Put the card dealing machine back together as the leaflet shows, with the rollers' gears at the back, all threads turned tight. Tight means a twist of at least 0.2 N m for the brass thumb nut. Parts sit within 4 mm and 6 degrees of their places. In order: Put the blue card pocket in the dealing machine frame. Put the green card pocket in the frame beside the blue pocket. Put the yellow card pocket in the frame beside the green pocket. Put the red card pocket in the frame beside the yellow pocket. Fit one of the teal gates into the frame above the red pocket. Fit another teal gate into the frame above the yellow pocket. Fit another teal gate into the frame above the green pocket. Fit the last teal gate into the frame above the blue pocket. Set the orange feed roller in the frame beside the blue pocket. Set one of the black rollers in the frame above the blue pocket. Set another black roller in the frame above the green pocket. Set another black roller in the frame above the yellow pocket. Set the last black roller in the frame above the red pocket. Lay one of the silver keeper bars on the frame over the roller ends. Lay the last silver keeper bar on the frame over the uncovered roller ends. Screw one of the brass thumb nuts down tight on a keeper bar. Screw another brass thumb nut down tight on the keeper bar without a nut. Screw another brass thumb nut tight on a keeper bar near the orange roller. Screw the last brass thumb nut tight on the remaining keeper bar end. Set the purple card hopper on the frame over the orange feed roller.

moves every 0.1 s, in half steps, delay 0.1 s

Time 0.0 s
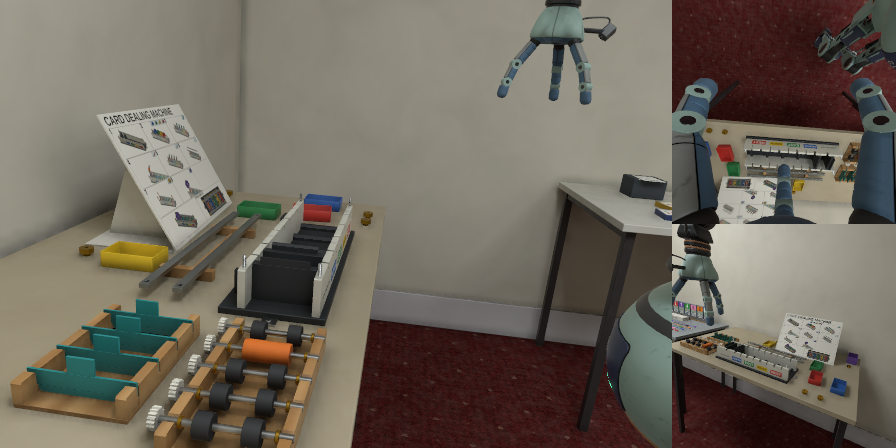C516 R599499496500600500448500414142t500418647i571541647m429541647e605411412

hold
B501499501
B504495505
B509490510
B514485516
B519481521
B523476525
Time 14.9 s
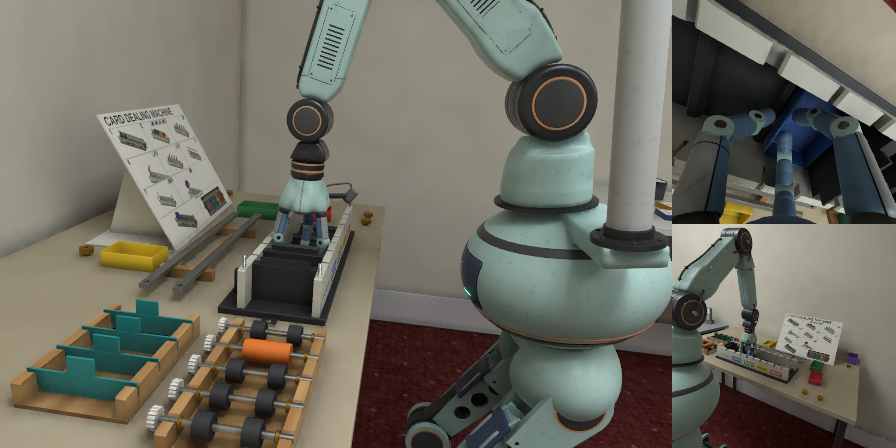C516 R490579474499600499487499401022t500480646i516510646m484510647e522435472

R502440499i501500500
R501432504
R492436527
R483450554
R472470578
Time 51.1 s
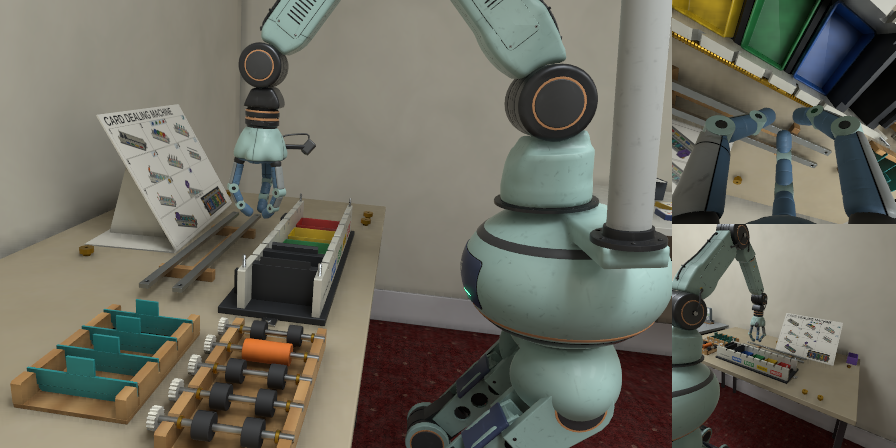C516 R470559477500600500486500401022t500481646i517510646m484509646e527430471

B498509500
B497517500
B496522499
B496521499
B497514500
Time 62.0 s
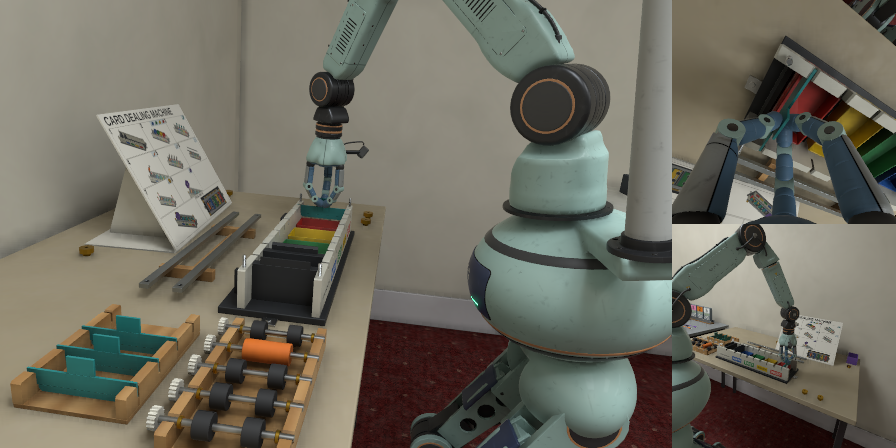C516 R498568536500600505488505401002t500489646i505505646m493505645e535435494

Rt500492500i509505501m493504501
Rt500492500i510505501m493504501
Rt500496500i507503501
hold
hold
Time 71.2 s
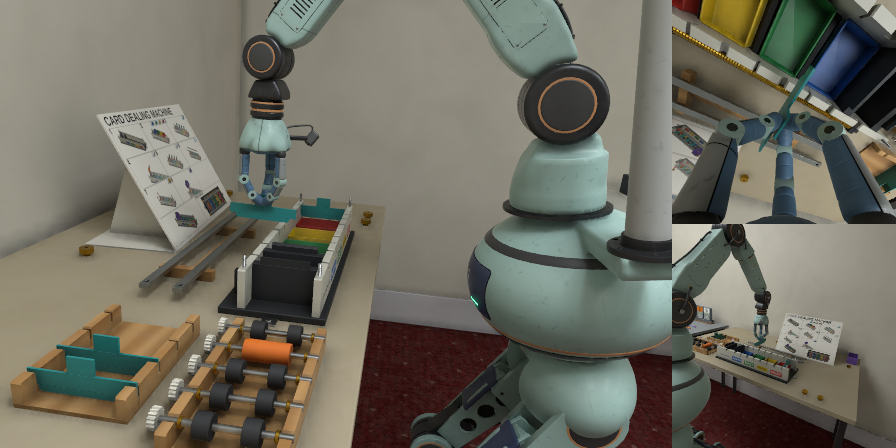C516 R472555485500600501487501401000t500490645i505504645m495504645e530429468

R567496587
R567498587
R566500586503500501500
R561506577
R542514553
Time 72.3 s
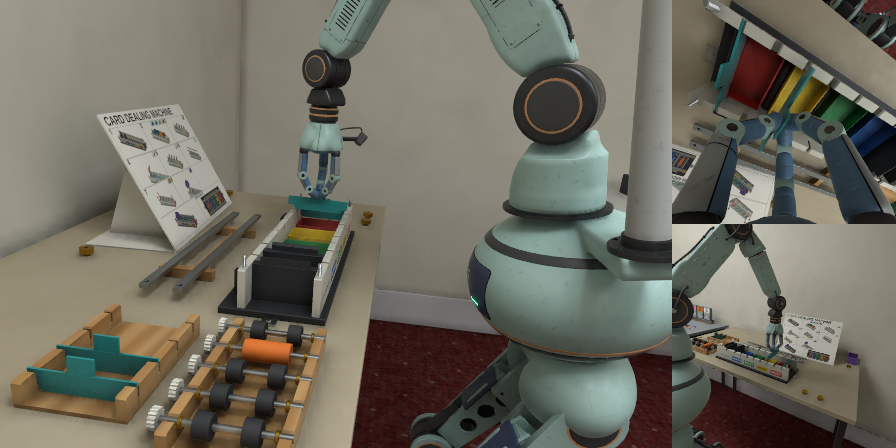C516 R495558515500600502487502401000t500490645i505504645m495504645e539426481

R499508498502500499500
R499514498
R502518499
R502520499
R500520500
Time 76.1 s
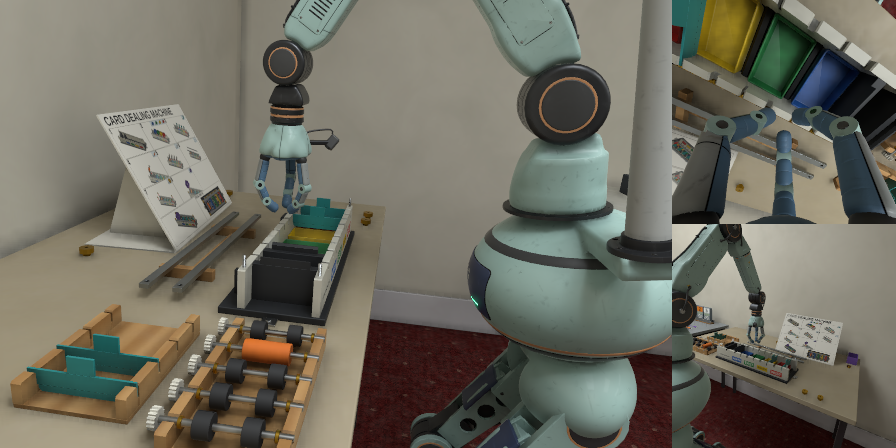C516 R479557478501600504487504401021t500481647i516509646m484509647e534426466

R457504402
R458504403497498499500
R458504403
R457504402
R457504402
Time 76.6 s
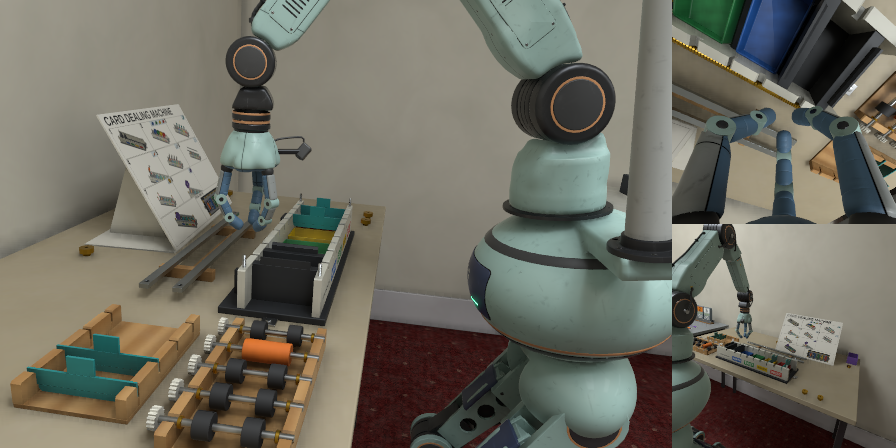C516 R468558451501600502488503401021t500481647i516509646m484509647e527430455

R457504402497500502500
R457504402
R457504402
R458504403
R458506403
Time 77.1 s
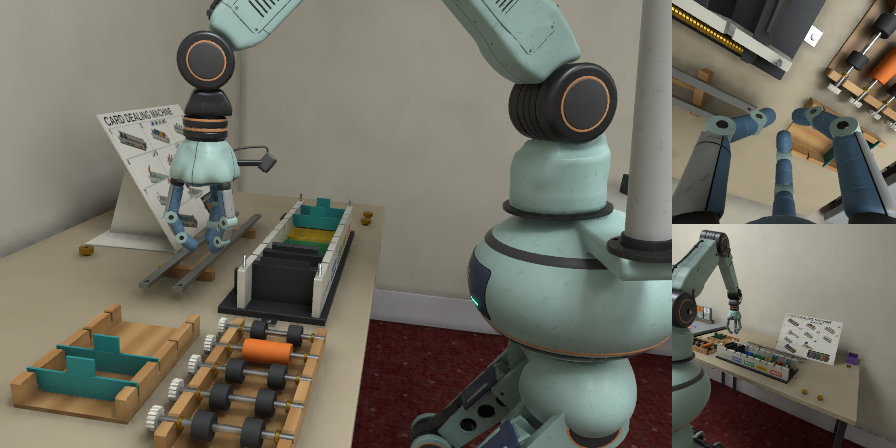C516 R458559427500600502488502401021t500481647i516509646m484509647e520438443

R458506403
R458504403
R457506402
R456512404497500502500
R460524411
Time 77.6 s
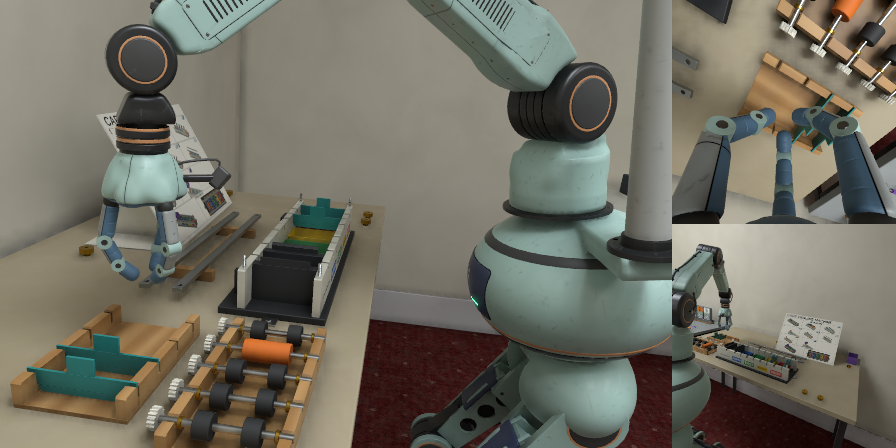C516 R445561398500600501488501401021t500481647i516509646m484509647e513451430

R465536422
R479540449
R490536478
R497520495
hold
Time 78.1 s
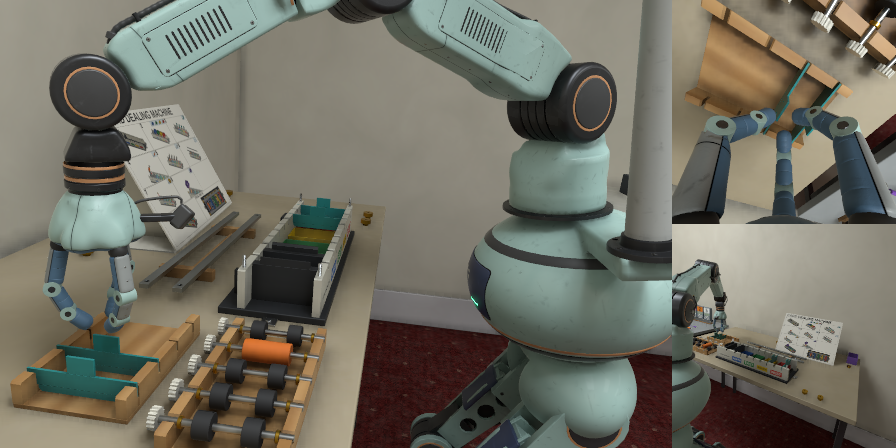C516 R439569384500600501488500401021t500481647i516509646m484509647e508467420

hold
hold
R500506500499500498500
R500514500
R500522500
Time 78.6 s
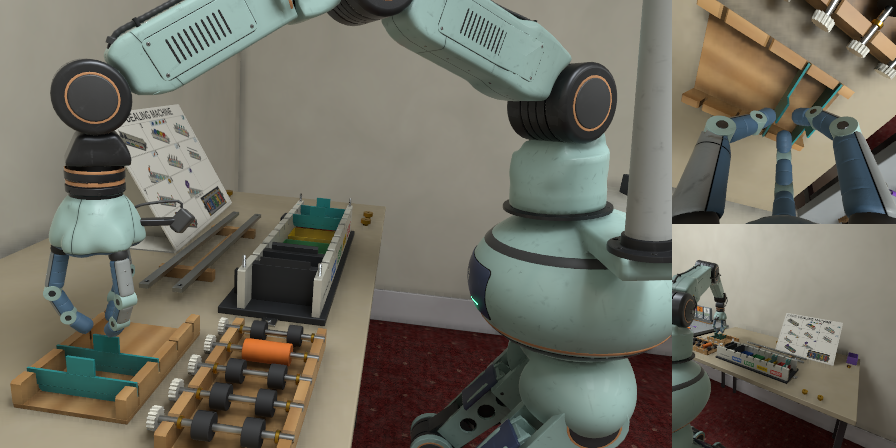C516 R439570384500600500488500401021t500481647i516509646m484509647e508468420

R500526500
R498528501
R498524501
R500514500
hold
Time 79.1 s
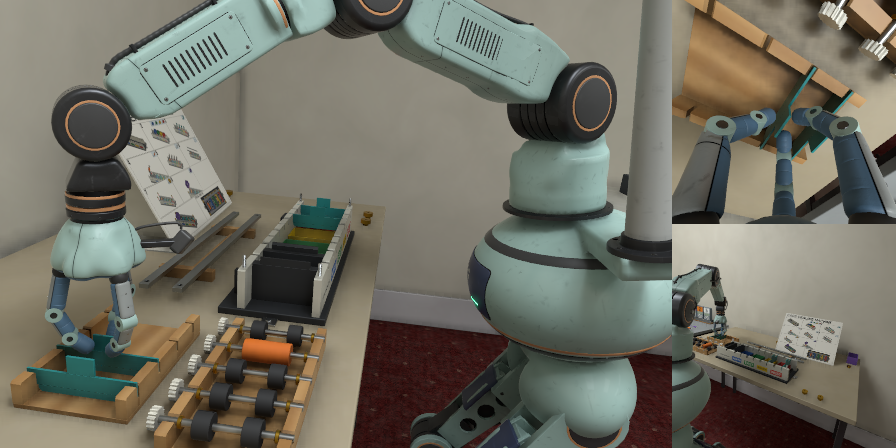C516 R439577384500600500488500401021t500481647i516509646m484509647e506472420

hold
Rt500505500i496498500m504498500
hold
Rt500505500i496497500m504498500
Rt500505500i496497500m505497500
Rt500505500i496497500
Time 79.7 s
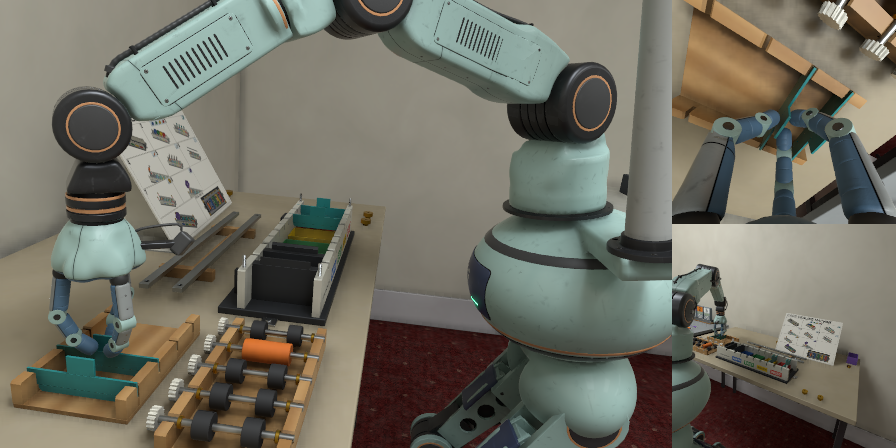C516 R439577384500600500488500401012t500486647i512507647m488507647e506472419

Rt500505500i496498500m505497500
Rt500500499m505497500
Rt500500499i500500499m505497499
Rt500505498i495497497m505496497
Rt500515494i485491491m513492491
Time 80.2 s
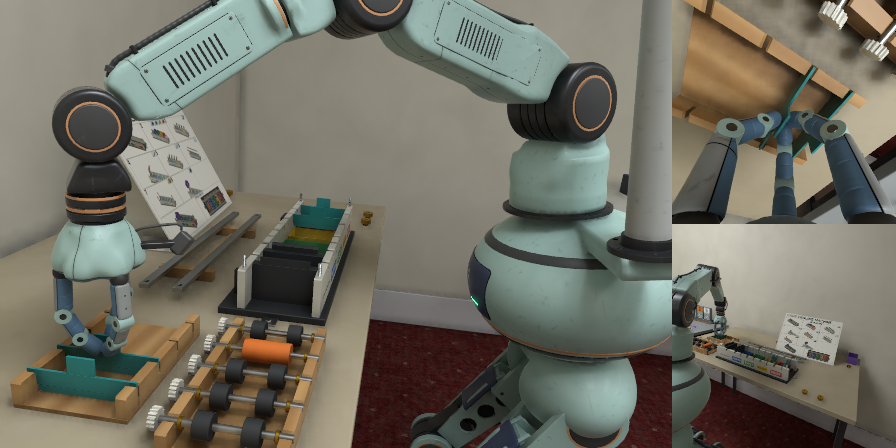C516 R439577384500600500488500401005t500488647i509506647m493505647e506472419

Rt500521488i477486484m521487483
Rt500523486i477485481m523485480
Ri478485482m523484480
R500500500
Rt500521487
hold
Ri477485482m522484481
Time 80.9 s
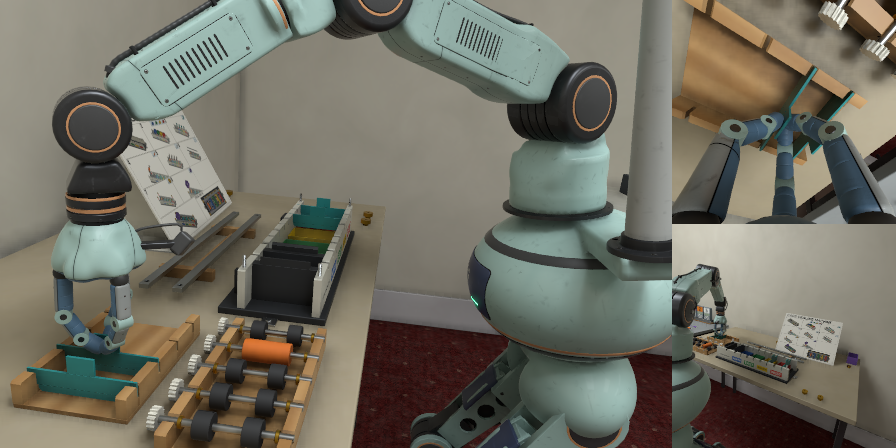C516 R439577384500600500488500401000t500491646i505505645m495504646e506472419

R500490500
R500472500
R502450503
R506434508
R512428521
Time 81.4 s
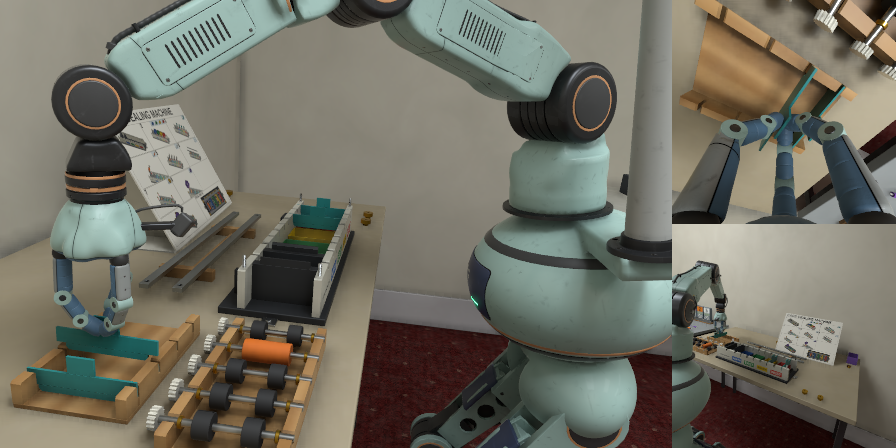C516 R439569384500600500488500401000t500491646i505504645m494504646e508469420

R519434540
R527444556
R535454571502500499500
R538466580
R543476587
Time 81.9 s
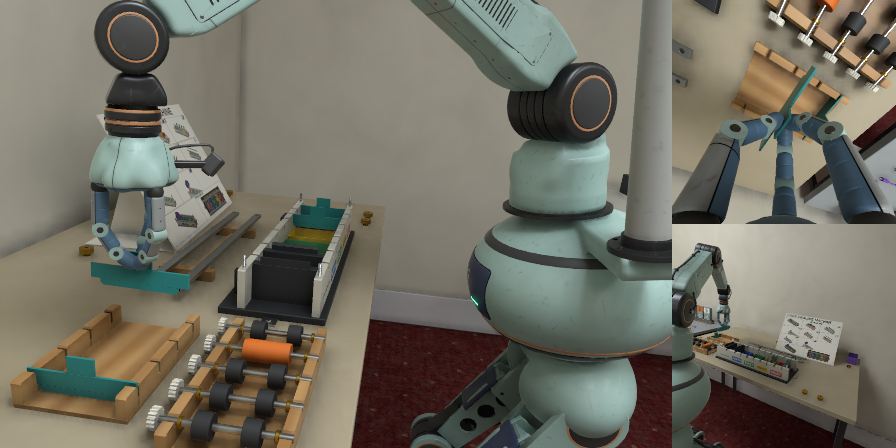C516 R446554398500600500488500401000t500491646i505504645m494504646e514450428

R545486590
R546492595
R547494596
R548496598m521483481
R549498597503500501500
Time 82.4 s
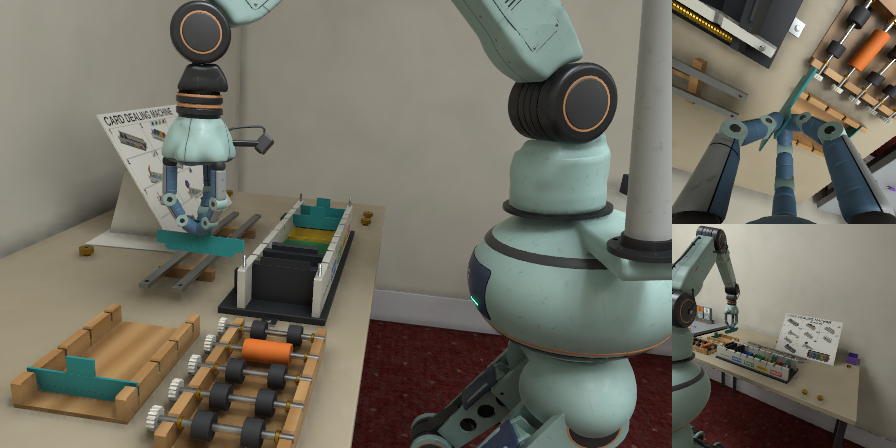C516 R458551423500600500488500401000t500491646i505504645m494504646e523435442

R549498597
R548496598
R547496596
R548498598
R548498598
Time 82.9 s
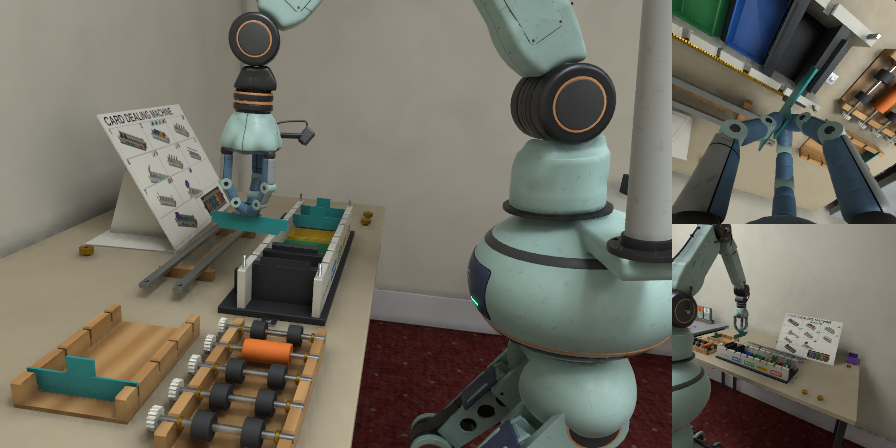C516 R471550450499600500488500401000t500491646i505504645m494504646e532426453

R549498600
R548498598
R548498598
R551500598
R547510593504500499500
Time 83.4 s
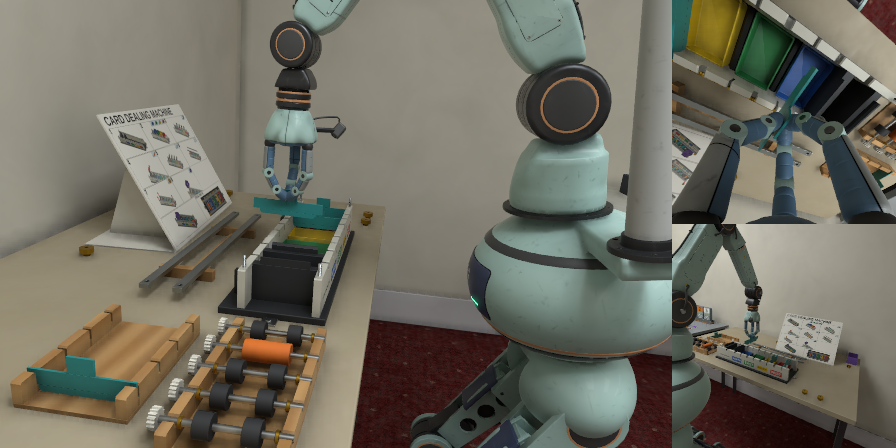C516 R483550474499600500488500401000t500491646i505504645m494504646e540422463

R543524587
R531534566
R517536537
R507528514
R502514503
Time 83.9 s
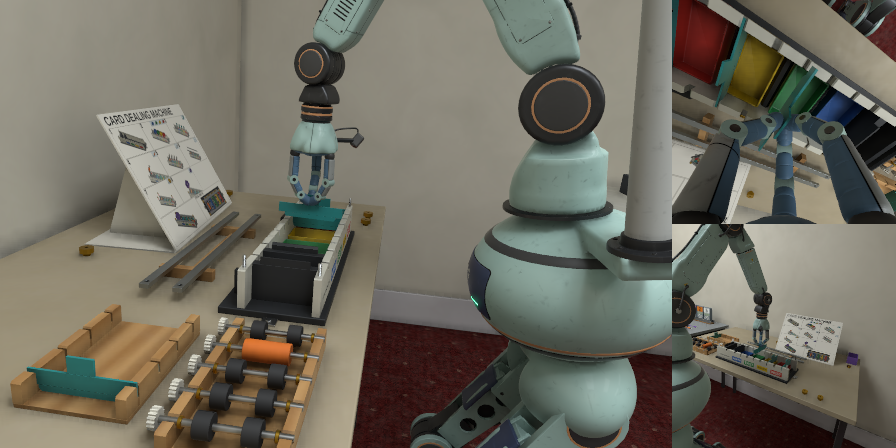C516 R493557494500600501488501401000t500491646i505504645m494504646e540423471

R500504500t501522486m521483482
hold
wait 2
R500504500499498498500
R500508500501496497500
R499514498501496497500
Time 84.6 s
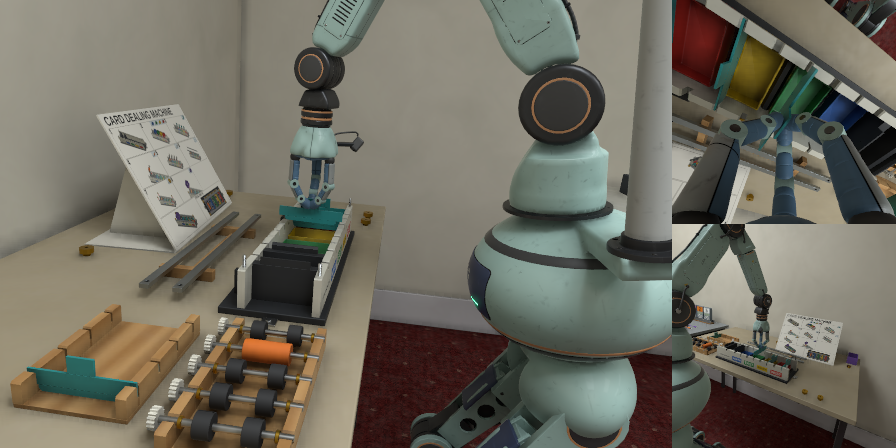C516 R493558494500600502488502401000t500491646i505504645m494504646e538424472

R499518498
R500518500t501522486i478485481m520482482
R500518500
R500520500
R500520500
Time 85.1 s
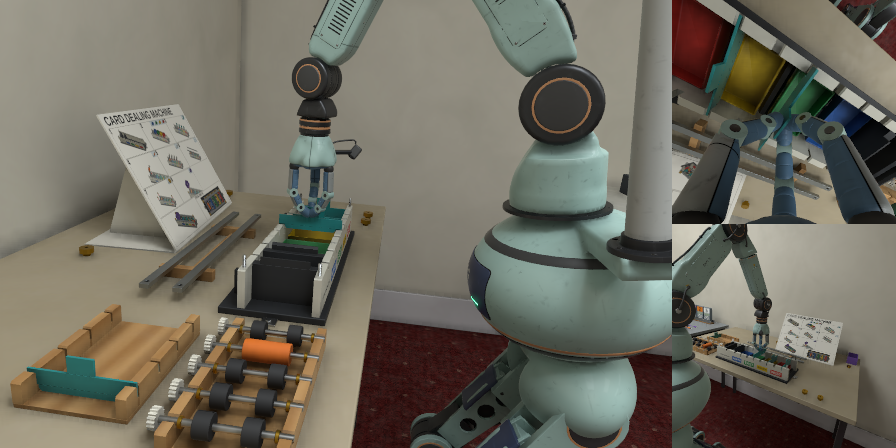C516 R493563494501600502490502401000t500491646i505504645m494504646e535427473

R500520500
R500518500
R500510500
hold
hold
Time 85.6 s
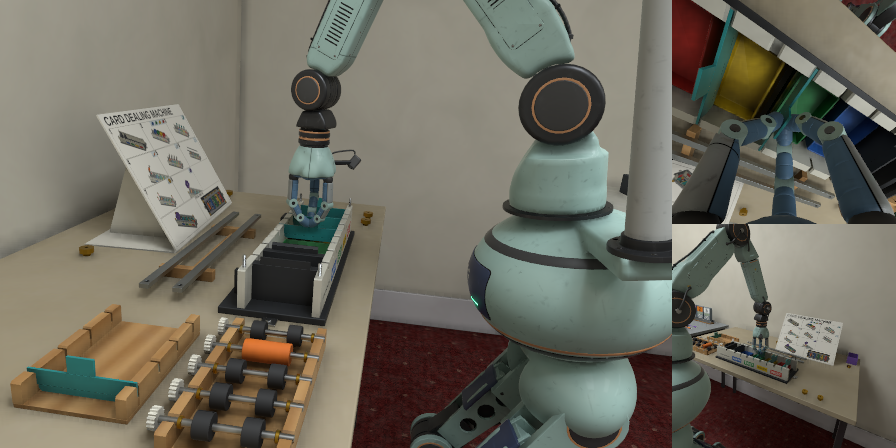C516 R493567494501600502490502401000t500491646i505504645m494504646e532429474

Rt501517490i483489487m516487488
Rt500506497i494496496m505495496
Rt500499500i501500500m499500500
Rt500497500i503501500m497501500
Rt500495500i504502500m496502500
Rt500491499i509504500m491504499
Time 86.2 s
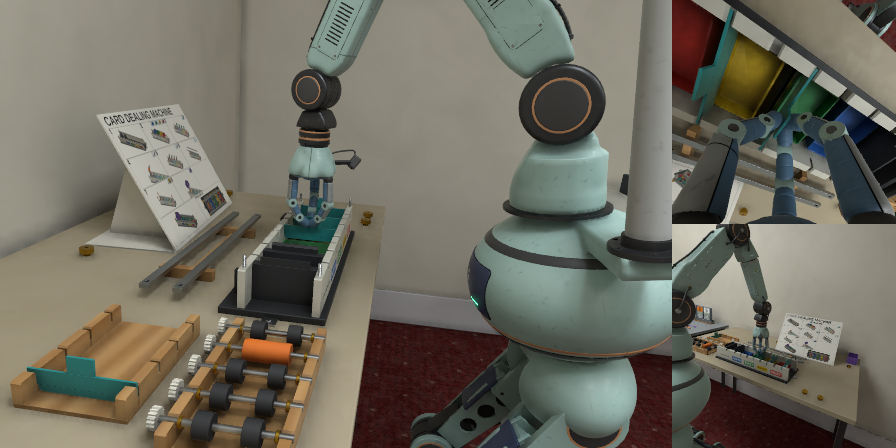C516 R493567494501600502490502401004t500489647i506506646m492505647e532429474

Ri509504501m491504500
Rt500496500m494503500
hold
hold
R500482500
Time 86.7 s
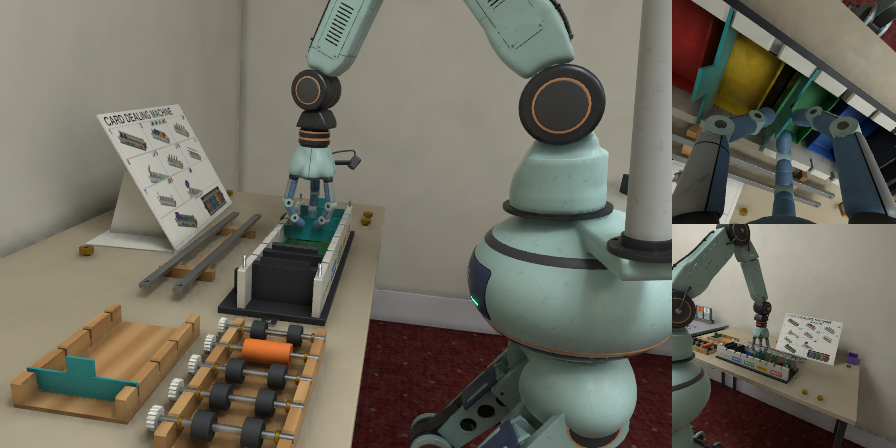C516 R493567494501600502490502401022t500480646i516510646m484509646e532429474

R498462497
R490450478
R479450454
R469464432
R461484416
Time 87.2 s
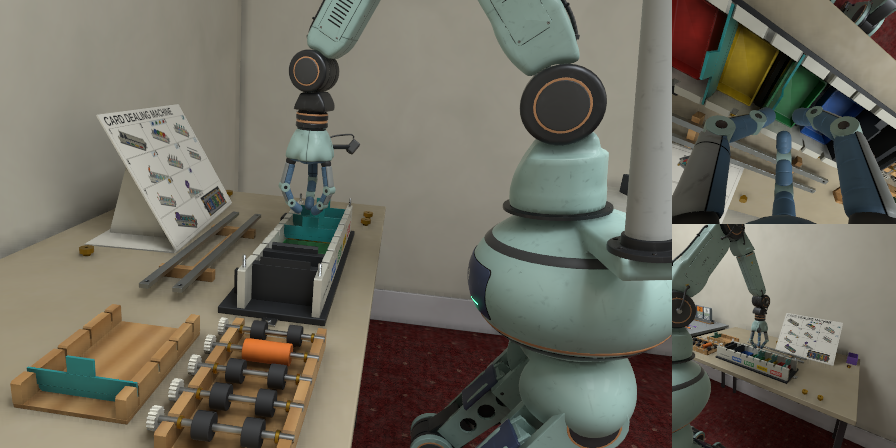C516 R490558489501600502490502401022t500481647i516510646m483509646e537424470

R457498406
R454502401
R454504401497502499500
R455506403
R454506401
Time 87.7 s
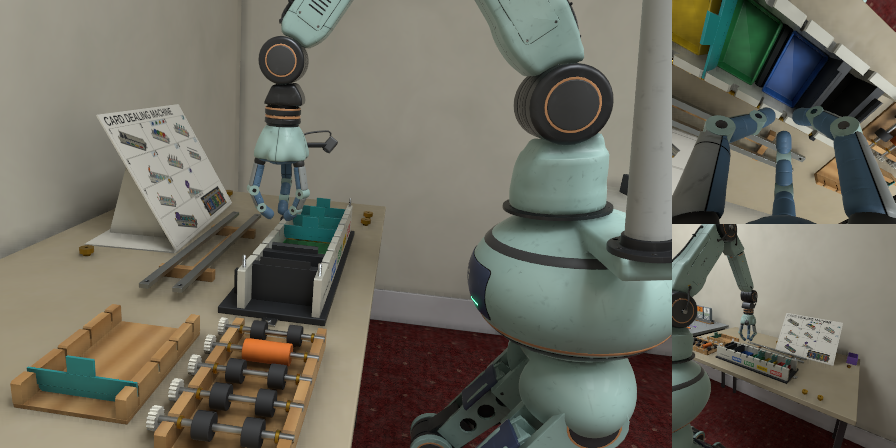C516 R479556464502600502490502401022t500481647i516510646m483509646e533426459

R454504401497500502500
R456504400
R455504403
R454506401
R454506401
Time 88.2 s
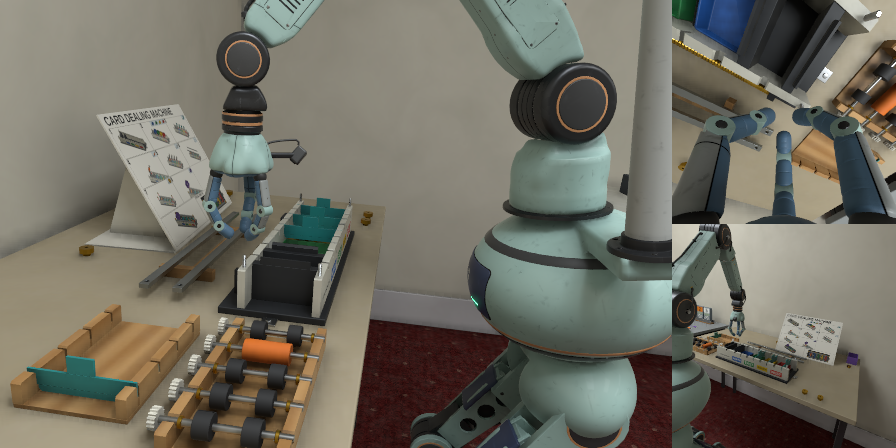C516 R467557437501600501489501401022t500481647i516510646m483509646e526432448

R455504403498502501500
R456504400
R456506400
R454506401
R454504401
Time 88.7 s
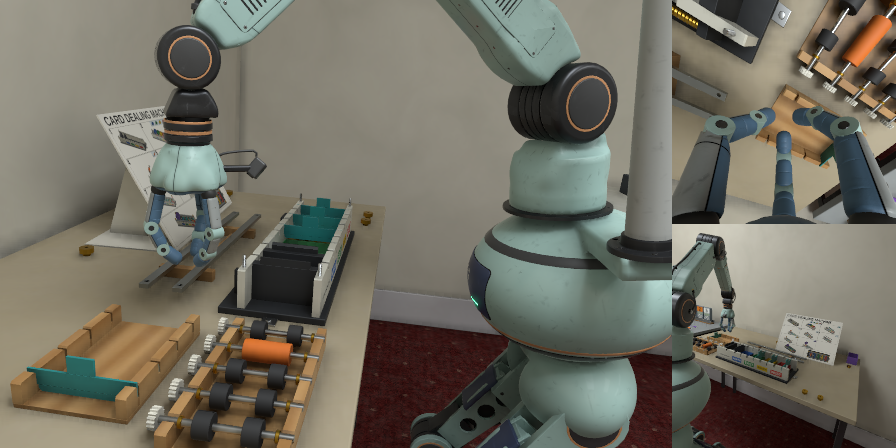C516 R455559410501600501488501401022t500481647i516510646m483509646e518443435

R454504401
R454508401497502502500
R455512403
R458524408
R463536419
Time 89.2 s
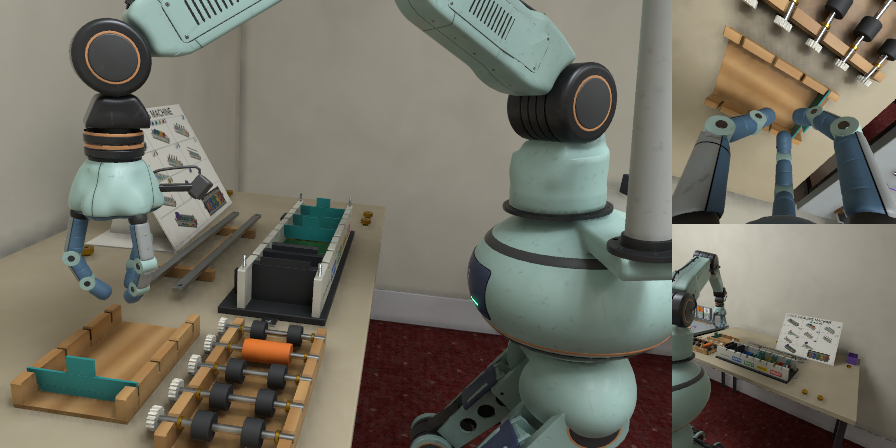C516 R443561384501600500487500401022t500481647i516510646m483509646e511460421

R476540449
R487536477
R496522493
hold
hold
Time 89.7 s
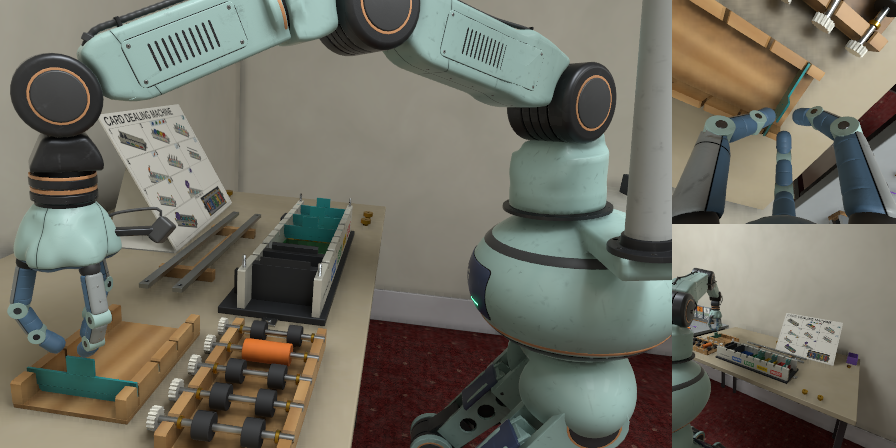C516 R437570371501600500487500401022t500481647i516510646m483509646e508478413

hold
R500506500
R500512500
R500522500
R498528501
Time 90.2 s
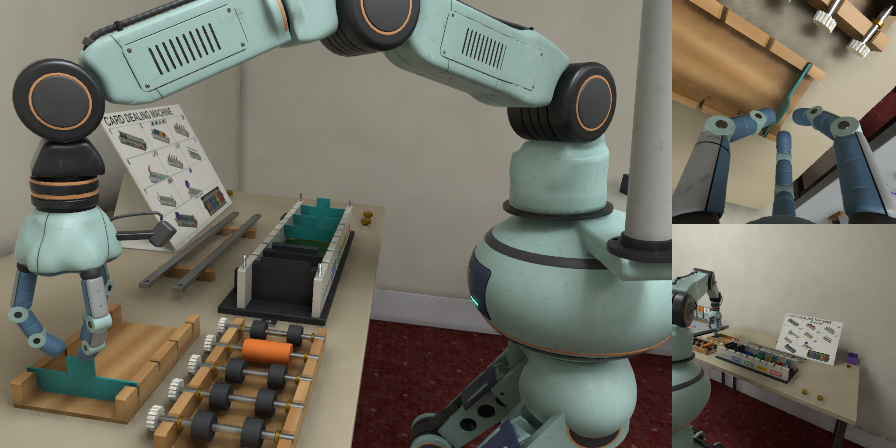C516 R437571371500600500487500401022t500481647i516510646m483509646e507478413

R498528501
R500524500
R500514500
hold
R500500500
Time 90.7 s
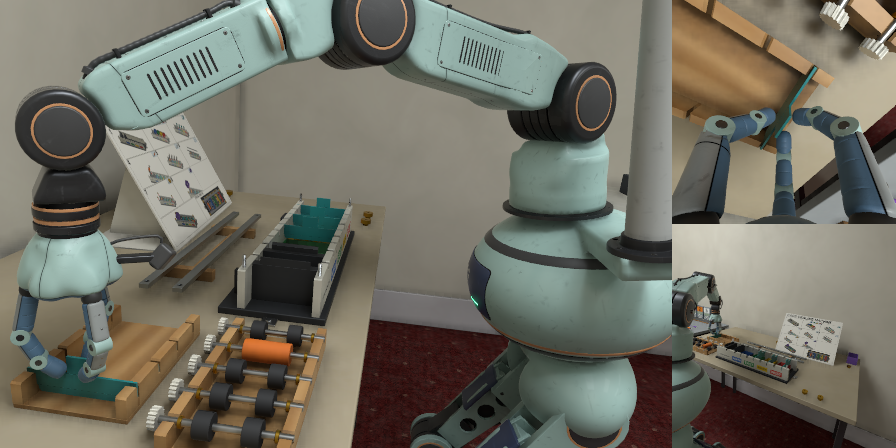C516 R437577371500600500487500401022t500481647i516510646m483509646e507482413

hold
Rt500505500i497497500m504498500
hold
Rt500505500i496497500
Rt500505500i496498500m504498500
Rt500505500i496498500m504498500
Rt500505500i496498500m504498500
